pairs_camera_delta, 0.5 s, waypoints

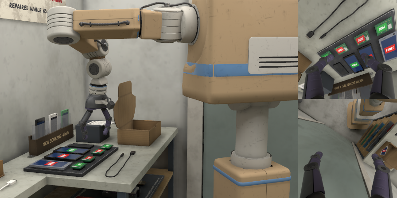R 461 -292 1489, 0 99 14, -96 4 -27, 126, tips 0 -74 146, 0 74 147. L -189 122 1287, -9 97 24, -69 12 -72, 72, tips 0 44 146, 0 -44 147. Base. Camera 398, 0 -99 -14

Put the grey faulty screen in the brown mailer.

R: position x=+0 y=+0 z=+0 rotation rx=+0.1 ry=+0.0 rz=+0.0 | L: position x=-128 y=+35 z=-104 rotation rx=-1.9 ry=-27.1 rz=-5.1 grip=-1 thumb thumb_x=+0 thumb_y=+0 thumb_z=+0 index index_x=+0 index_y=+0 index_z=+0 | base forward=+0 left=+0 turn_left=+0.0
